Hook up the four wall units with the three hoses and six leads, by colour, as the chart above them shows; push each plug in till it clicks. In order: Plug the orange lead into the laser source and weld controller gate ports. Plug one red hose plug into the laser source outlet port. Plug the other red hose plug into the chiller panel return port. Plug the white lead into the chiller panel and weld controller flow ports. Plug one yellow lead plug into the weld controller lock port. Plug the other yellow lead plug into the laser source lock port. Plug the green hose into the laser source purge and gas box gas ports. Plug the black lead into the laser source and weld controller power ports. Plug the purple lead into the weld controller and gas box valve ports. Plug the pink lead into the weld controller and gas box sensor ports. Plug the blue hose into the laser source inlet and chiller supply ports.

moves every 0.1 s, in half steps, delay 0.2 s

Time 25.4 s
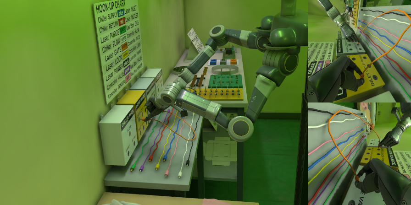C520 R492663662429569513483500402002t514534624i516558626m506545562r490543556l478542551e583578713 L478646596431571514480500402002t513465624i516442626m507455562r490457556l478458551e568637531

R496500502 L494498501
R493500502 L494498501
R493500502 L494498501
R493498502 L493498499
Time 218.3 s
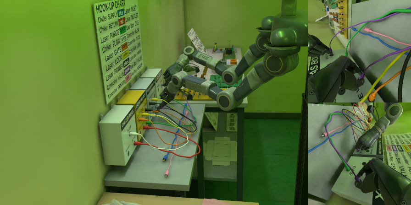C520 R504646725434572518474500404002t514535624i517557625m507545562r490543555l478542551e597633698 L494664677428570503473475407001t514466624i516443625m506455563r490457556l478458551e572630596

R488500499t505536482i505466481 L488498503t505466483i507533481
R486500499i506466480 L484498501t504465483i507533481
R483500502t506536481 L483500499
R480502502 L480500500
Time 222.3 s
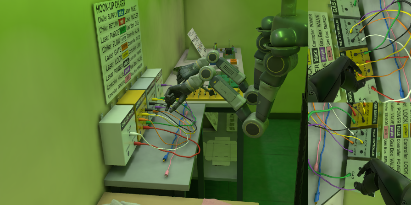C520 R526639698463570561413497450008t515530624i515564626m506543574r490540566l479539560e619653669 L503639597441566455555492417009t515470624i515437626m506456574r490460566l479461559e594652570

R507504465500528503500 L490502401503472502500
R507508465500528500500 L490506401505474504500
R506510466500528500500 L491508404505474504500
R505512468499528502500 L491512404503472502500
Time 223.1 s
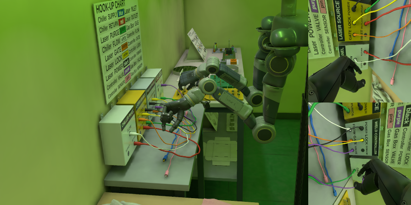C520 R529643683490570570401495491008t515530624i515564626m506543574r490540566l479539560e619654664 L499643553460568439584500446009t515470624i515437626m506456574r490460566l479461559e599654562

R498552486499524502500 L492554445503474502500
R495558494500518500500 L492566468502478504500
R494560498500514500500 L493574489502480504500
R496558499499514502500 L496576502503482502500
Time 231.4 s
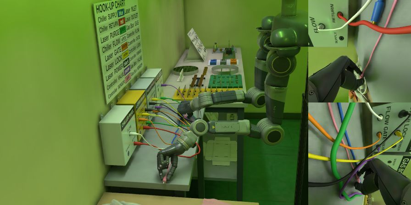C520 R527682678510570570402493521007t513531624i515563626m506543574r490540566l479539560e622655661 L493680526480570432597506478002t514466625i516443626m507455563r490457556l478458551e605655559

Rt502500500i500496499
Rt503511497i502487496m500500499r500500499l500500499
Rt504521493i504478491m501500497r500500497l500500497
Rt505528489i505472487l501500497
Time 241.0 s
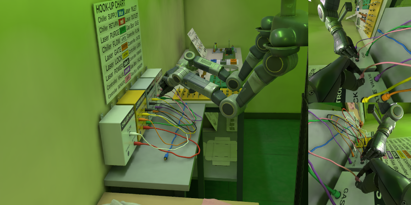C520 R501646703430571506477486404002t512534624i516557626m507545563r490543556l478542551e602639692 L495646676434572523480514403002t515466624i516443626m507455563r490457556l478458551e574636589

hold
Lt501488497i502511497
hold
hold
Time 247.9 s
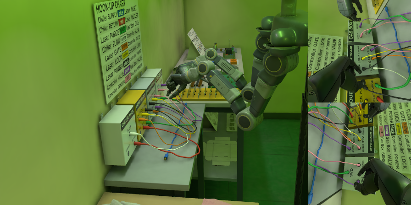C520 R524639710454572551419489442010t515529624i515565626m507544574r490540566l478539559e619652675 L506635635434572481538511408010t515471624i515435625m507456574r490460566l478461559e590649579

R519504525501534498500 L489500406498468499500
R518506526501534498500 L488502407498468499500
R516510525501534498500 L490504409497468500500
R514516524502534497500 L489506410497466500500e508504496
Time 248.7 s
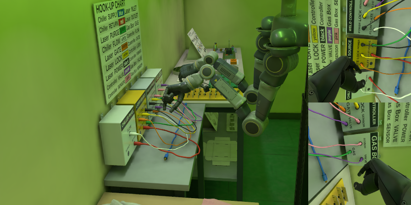C520 R532643722488572569401493491010t515529624i515565626m507544574r490540566l478539559e620653670 L502636593452572449578508438010t515471624i515435625m507456574r490460566l478461559e594652573

R498570503501522498500 L488544447497468500500
R497576500503518500500 L489558471497472500500
R494572498503514500500 L491564493499476502500
R494562498500512500500 L495560504500482500500
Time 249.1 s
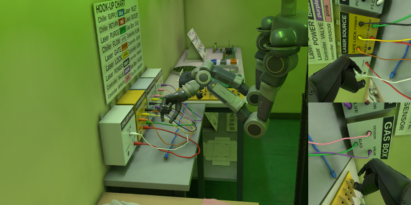C520 R533656725504571570401494513010t515529624i515565626m507544574r490540566l478539559e623654667 L500644578467571438591506459010t515471624i515435625m507456574r490460566l478461559e595653570

R497548498500510500500 L496548505500486500500
R500528497 L498526503
L502506501
L504500498500500500500
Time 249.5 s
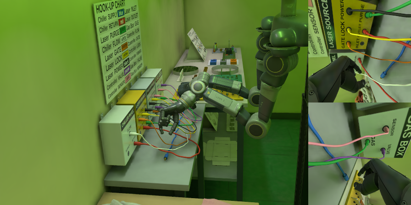C520 R532671725512571570403494523010t515529624i515565626m507544574r490540566l478539559e624655665 L498657577477571433596506474010t515471624i515435625m507456574r490460566l478461559e596653570

hold
hold
hold
L500498500
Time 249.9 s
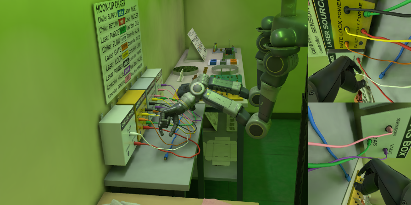C520 R532672725512570570403494523010t515529624i515565626m507544574r490540566l478539559e624655665 L498658577478571433597506475010t515471624i515435625m507456574r490460566l478461559e596653570

L500500500
hold
hold
hold
R501504498 L503518502
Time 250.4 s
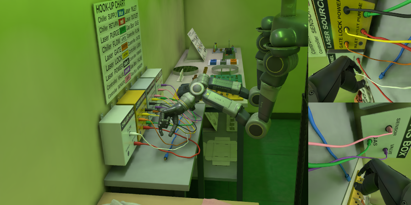C520 R532672725512570570403494523010t515529624i515565626m507544574r490540566l478539559e624655665 L498658577478571433597506475010t515471624i515435625m507456574r490460566l478461559e596653570

R501512498 L504538505
R503518500 L504554505
R503520500 L504560505
R501520498 L503558502
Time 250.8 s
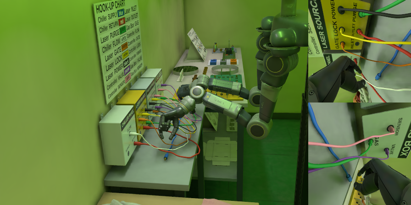C520 R532674725512571570403494523010t515529624i515565626m507544574r490540566l478539559e624655665 L498664578478571433597506475010t515471624i515435625m507456574r490460566l478461559e597653569

R501518498 L503550500
R501514498 L500536490
R503512500 L498522480
R503510500 L495510474
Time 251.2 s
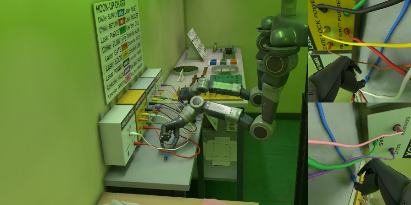C520 R532678725512570570403494523010t515529624i515565626m507544574r490540566l478539559e625655664 L498676579478571433597506475010t515471624i515435625m507456574r490460566l478461559e600654566

R501506498 L494504472
R501506498 L498508480
R501506498 L499514492
R502508501 L501516496
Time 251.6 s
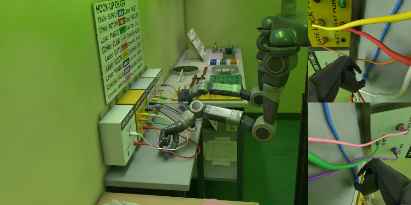C520 R532680725512570570403494523010t515529624i515565626m507544574r490540566l478539559e626655664 L497679573478571433597506475010t515471624i515435625m507456574r490460566l478461559e601655565

R500508500 L501516498
hold
hold
R503502500t503500501 L501502498
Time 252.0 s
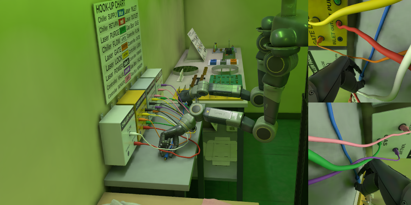C520 R532682725512570570403494523010t513529624i515565626m507544574r490540566l478539559e626655664 L497682573478571433597506475010t513471624i515435625m507456574r490460566l478461559e602655564

Lt503500501
Rt503503501i501495500 Lt503497500i500504500
Rt502506500i500494500 Lt502496500
Rt502506500i500494500 Lt502495500i500505500
Rt502507500i500494500 Lt502495500i500505500
Rt503507498i501493498 Lt502495500i500505500
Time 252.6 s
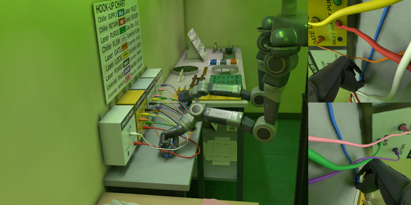C520 R532682725512570570403494523006t513532625i515561626m507544574r490540566l478539559e626655664 L497682573478571433597506475007t513469624i516438625m507456574r490460566l478461559e602655564

Rt504516494i503484493m500500497r500500498l501500498 Lt503494498i501506498
Rt505525489i505476488r500500497 Lt504483495i503516494m500500497r500500498l501500498
Rt505527489i505475488m500500497l501500497 Lt505474490i505525489r500500497
Rm500500497r500500497 Lt505472489i505526488m500500497l501500497
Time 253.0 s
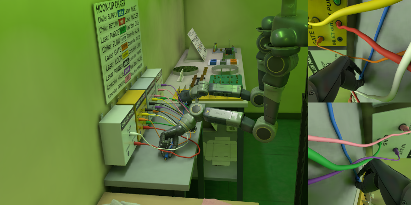C520 R532682725512570570403494523003t513533624i516558625m507544573r490540565l479539558e626655664 L497682573478571433597506475004t513467624i516441626m507456574r490460566l478461559e602655564

Rm500500497r500500497l500500498 Lm500500497r500500497
Rm500500497l500500498 Lm500500497r500500497l500500498
Rm500500497r500500497l500500498 Lm500500497l500500498
Lm500500497r500500497l500500498
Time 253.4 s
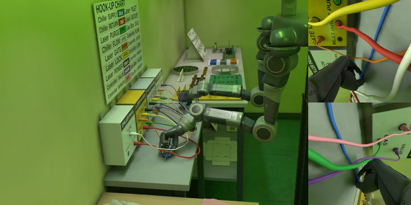C520 R532682725512570570403494523002t513534624i516558625m507544569r490540561l479540556e626655664 L497682573478571433597506475002t513466624i516442625m507456570r490460562l479460556e602655564

R503498500m500500497r500501497l500501498 L502498501
R507486498 L504484511500498500500m500500497r500499497l500499498
R512470497497498500500t505523491i504479491m500500497r500501498l500501498 L506466522500496500500t504477492i504523491m500500497l500499498
R529460492493494499500t504515495i502486495m500500497l500501498 L505446529t504484495i503515495m500500497r500499498l500499498
R549458485490490497500t504512497i502489497m500501498r499501499 L506434528t503487496i501513496m500499498l500499498
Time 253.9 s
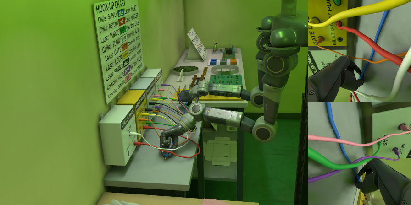C520 R532681725512570570403494523002t513534624i516558625m507544565r490541558l479540553e626655664 L497681574478571433597506475002t513466624i516442625m507456566r490460559l479460554e601655565

R574464476485482496500l500501499 L507426518500504497500r499499499
R591472467482476497500t502514496i502487496r500501499 L507426508501508496500i501513495l500499499
R596474458482472497500t502516495i503484494r500501499 L506432495502510497500r499499499
R589474450482468497500t502519493i503481492 L508442483501512496500
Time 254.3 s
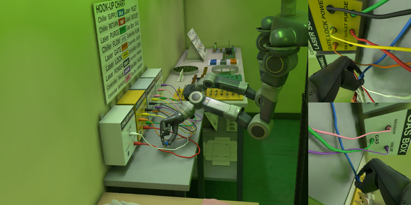C520 R542673722507576565401497514004t514533625i516559626m507545563r490542556l478542551e633656659 L498667579479571433597505475003t513466624i516441626m507455563r490459557l478459551e598653568

R576476445484466495500t502521492i503479491 L508456473501512496500
R565480439486466495500t503523491i504477490 L509468466502514497500
R556482434488466496500t503525490i505475489e527486455 L512478459502516497500
R547484430488466496500 L512484451500516497500
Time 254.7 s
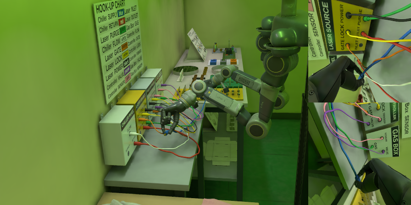C520 R561668711495583555400500491003t514534624i516559626m507545563r490543556l478542551e646654647 L499655577475572435594503467003t513466624i516441626m507455563r489458556l478458551e596653569

R537482423488464496500 L510488442500516497500
R527480417488464496500i505475488 L506492434502518497500
R513478409491464495500 L502492423501520498500
R500478402492464497500 L497492412501522498500t502485496i502515495r500499500
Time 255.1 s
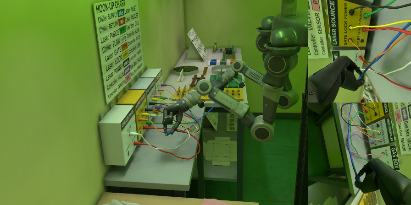C520 R571664695483588545406500465003t514534624i516559626m507545563r490543556l478542551e653650638 L501651567469573439589501455003t513466624i516441626m507455563r489458556l478458551e600654564

R490476399494466498500 L495494405501522498500t502483495i503517494
R482476400497470498500 L492496403500522500500t503480493i504520492
R475474402498472499500 L489496403500522500500t503478492i504522491
R469474403497472500500t501518494i503482493r500501500 L487496406500522500500t503476490i503525489e450490502
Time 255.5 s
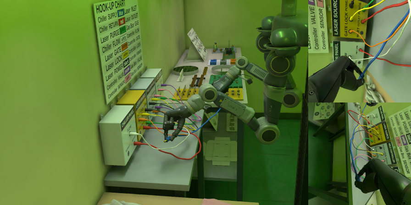C520 R571658674474590535419500441003t514534624i516559625m507545563r490543556l478542551e658649638 L500650548461575446581500441003t514466625i516441626m507455563r490457556l478458551e601655561

R464474406497474500500t501516495i503484494 L486496413500522500500t503478492i501523490
R461472409498476503500t500513496i502486495 L488496425500524500500t503486496i499515495m500500499
R459470410496476505500t501515495i503484494 L491494437500524500500t504489497i497514495
R455468412494476508500t500513496i502486495 L491494450502526501500t505489497
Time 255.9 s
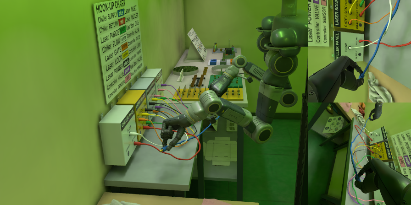C520 R564653652468590528433500426003t514534624i516559625m507545563r490543556l478542551e654652648 L497649528452575454570500428001t512464624i521441626m507455563r490457556l478458551e591653560

R452466415493478509500t501516495i503484494 L491492465502528501500
R448466420491480511500t501518494i503481493 L495492481502528501500
R445464424490482513500t502521492i504479491 L497492498502530501500
R441464426489484514500t503523491i505477490 L496490512503532502500
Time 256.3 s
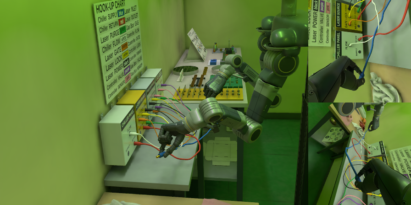C520 R553646632459589519447494415003t513534625i516559625m507545563r490543556l478542551e635656660 L494648517443575465554502416003t516466625i516440626m507455562r490457556l478458551e579649555

R434466431485484516500t504526489i505475488 L496490525504532501500
R429470438484484518500t505525490e437482517 L494492534504534501500
R420476446485486519500 L492492537504534501500t499487496
R412488457484490518500 L488494541504534501500
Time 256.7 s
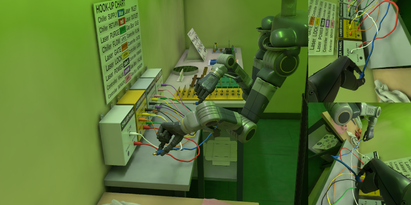C520 R539638614449586507460483410003t512534624i516559625m507545563r490543556l478542551e616653665 L492646519436574481533504406003t516466625i516440626m507455562r490457556l478458551e573645551

R405502469482492519500 L484496543506532499500
R402512482482494519500 L483498545506530499500
R402524495482496519500 L480500545504528501500
R405534505484498518500 L476502544504524501500
